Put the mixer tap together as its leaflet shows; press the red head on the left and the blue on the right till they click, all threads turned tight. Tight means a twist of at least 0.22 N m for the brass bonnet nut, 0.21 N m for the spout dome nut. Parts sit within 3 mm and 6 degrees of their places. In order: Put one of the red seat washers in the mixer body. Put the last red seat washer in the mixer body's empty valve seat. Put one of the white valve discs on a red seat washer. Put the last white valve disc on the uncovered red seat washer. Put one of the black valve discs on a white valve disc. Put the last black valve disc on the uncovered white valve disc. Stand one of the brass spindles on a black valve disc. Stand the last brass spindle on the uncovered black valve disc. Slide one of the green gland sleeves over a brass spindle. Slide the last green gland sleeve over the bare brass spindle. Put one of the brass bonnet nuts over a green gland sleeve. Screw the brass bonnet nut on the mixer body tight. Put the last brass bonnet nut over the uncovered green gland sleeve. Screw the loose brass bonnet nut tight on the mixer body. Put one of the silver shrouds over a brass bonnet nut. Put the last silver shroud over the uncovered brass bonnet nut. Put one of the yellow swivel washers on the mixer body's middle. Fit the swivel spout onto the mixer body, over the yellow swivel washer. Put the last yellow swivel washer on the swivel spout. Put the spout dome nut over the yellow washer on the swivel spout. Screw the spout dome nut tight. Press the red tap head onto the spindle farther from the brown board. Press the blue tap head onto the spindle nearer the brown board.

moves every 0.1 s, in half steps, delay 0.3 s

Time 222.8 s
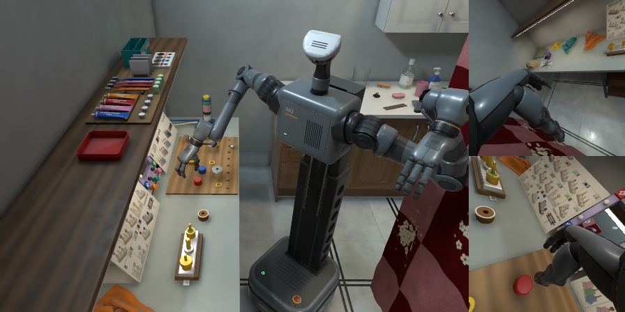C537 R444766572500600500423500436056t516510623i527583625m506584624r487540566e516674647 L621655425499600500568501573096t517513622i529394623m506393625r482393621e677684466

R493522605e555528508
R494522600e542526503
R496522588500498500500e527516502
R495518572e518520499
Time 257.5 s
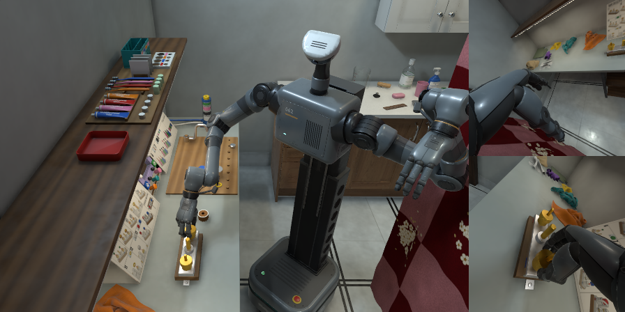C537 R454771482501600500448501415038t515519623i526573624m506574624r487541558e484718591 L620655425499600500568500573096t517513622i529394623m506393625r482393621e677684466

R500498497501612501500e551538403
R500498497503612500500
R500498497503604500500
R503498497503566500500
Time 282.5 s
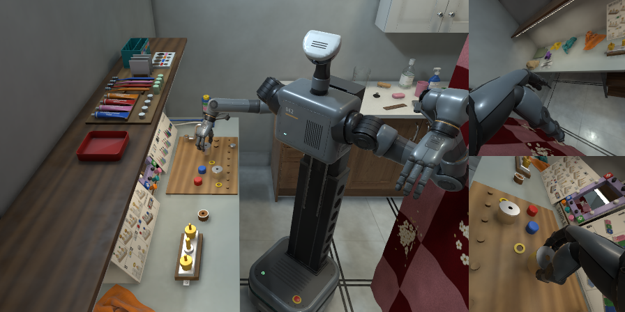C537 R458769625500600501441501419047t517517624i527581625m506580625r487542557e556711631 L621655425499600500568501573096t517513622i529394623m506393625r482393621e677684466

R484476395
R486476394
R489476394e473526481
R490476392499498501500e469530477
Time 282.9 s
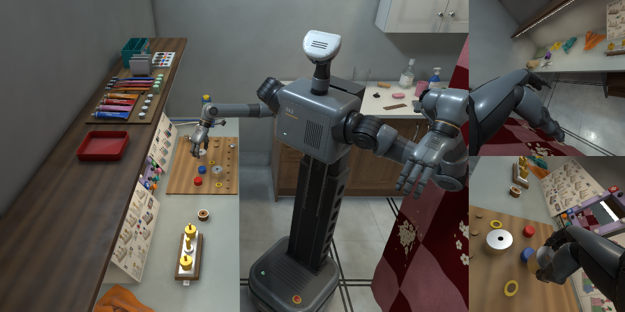C537 R454763599500600500443500418047t517517624i527581625m506580625r487542557e553715628 L621655425499600500568501573096t517513622i529394623m506393625r482393621e677684466

R493478392
R493478392
R493478392
R496478392500498500500
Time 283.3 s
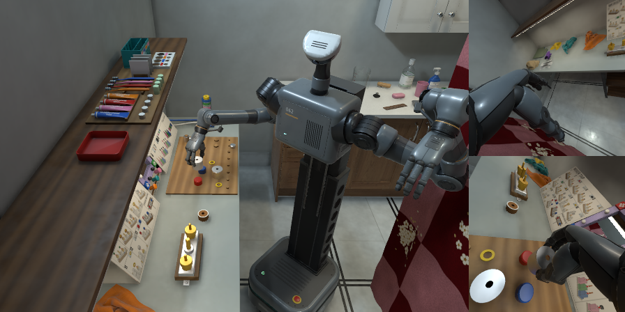C537 R452758576500600500443500418047t517517624i527581625m506580625r487542557e546721624 L621655425499600500568501573096t517513622i529394623m506393625r482393621e677684466

R497480391
R497480391
R499480392499498501500e443528447
R499482392e444526440
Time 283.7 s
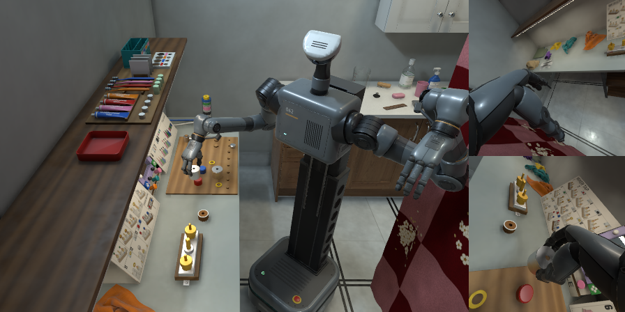C537 R451754553500600500444500417047t517517624i527581625m506580625r487542557e535727618 L621655425499600500568501573096t517513622i529394623m506393625r482393621e677684466

R500482391
R500482391
R500482391499498499500
R500484391
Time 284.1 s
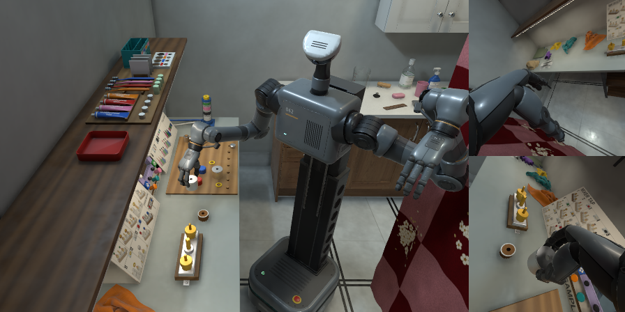C537 R451750529500600500445500417047t517517624i527581625m506580625r487542557e522732605 L621655425499600500568501573096t517513622i529394623m506393625r482393621e677684466

R500486391499498501500
R500486391499498501500
R500488391
R500490391500498500500
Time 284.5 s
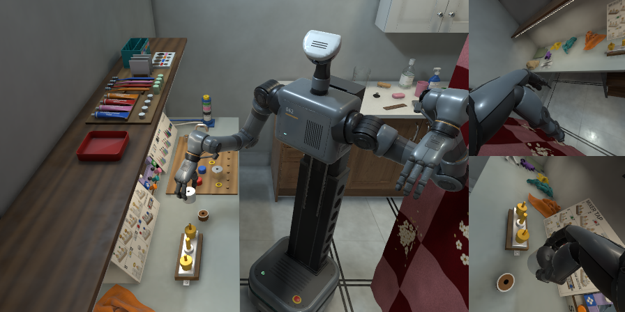C537 R451746505500600500445500416047t517517624i527581625m506580625r487542557e510734589 L621655425499600500568501573096t517513622i529394623m506393625r482393621e677684466

R500492391
R499494390
R497498391497498500500
R497504391
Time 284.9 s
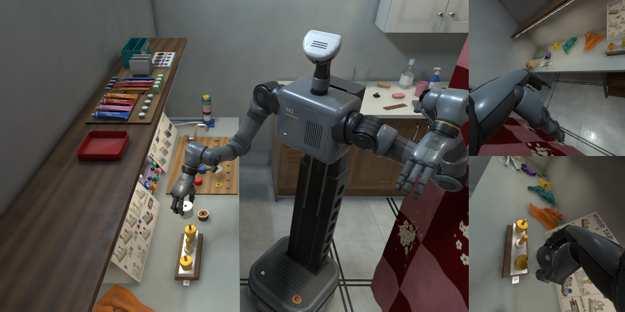C537 R451744481500600501446501416047t517517624i527581625m506580625r487542557e501732571 L621655425499600500568501573096t517513622i529394623m506393625r482393621e677684466

R497510394
R497518405499498501500e477466439
R497526425e475468457
R495530455
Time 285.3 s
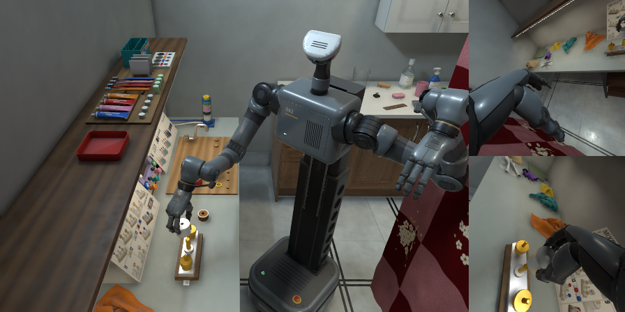C537 R450744458500600500447500415047t517517624i527581625m506580625r487542557e497726552 L621655425499600500568501573096t517513622i529394623m506393625r482393621e677684466

R496528479
R500518494
hold
hold
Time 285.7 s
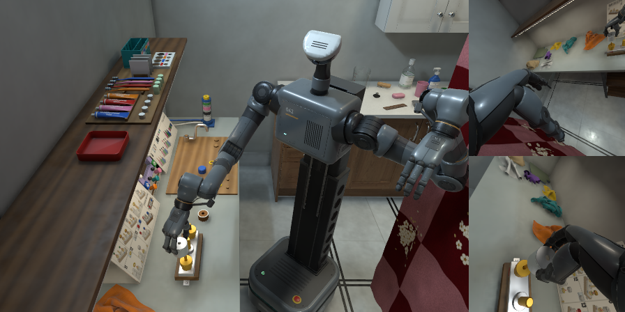C537 R450750443500600500448500415047t517517624i527581625m506580625r487542557e494721545 L621655425499600500568501573096t517513622i529394623m506393625r482393621e677684466

hold
hold
hold
R500500500
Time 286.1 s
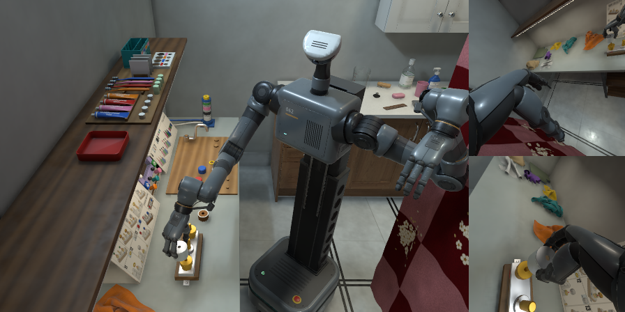C537 R450751443500600500448500415047t517517624i527581625m506580625r487542557e494722546 L621655425499600500568501573096t517513622i529394623m506393625r482393621e677684466

R500500500
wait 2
R506500503
R511500506
R518502507
R518502507
R514504506
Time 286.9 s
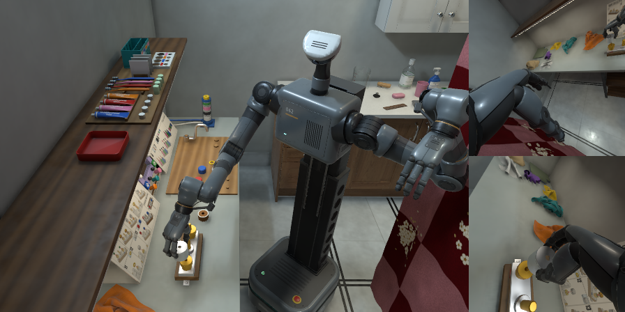C537 R451752444500600500448500415047t517517624i527581625m506580625r487542557e495722546 L621655425499600500568501573096t517513622i529394623m506393625r482393621e677684466

R506506503
R501508501
R500512500
R500520500
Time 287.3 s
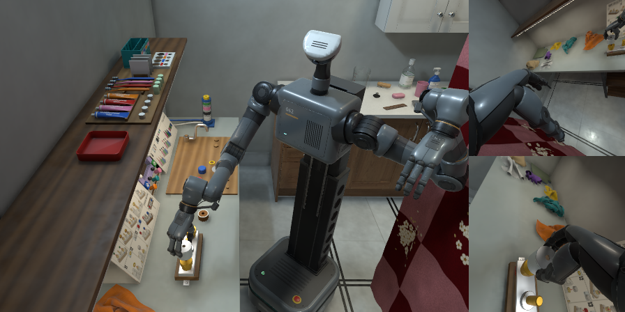C537 R454752445500600500448499415047t517517624i527581625m506580625r487542557e496724548 L621655425499600500568501573096t517513622i529394623m506393625r482393621e677684466

R500528500
R501536501
R500540500
R500540500e496500507
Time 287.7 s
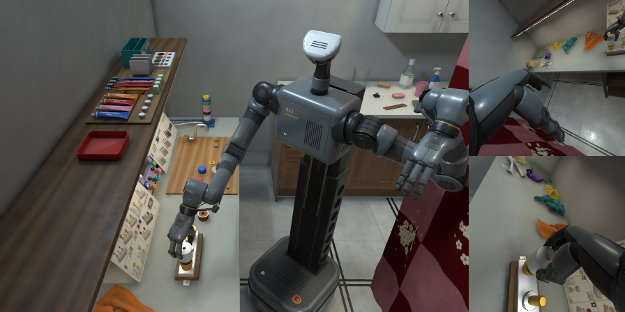C537 R454757445500600500448500415047t517517624i527581625m506580625r487542557e497725548 L621655425499600500568501573096t517513622i529394623m506393625r482393621e677684466

R500536500e493498507
R499532501e493500507
R500528500e493500504
R500518500
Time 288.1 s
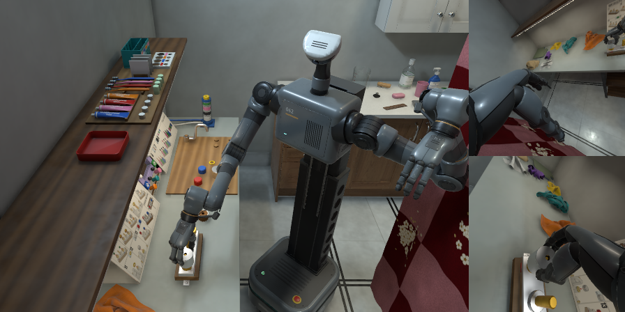C537 R454765445500600500448500415047t517517624i527581625m506580625r487542557e497725550 L621655425499600500568501573096t517513622i529394623m506393625r482393621e677684466

R500510500
R500506500
R500502500
hold
